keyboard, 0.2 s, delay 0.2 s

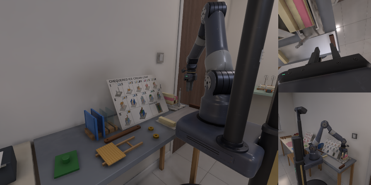R 386 231 981, -1 100 -1, 75 1 66, 37. Base. Camera 385, 0 25 97, 100 0 0

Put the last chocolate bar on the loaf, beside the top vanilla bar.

> d18 f28 s5
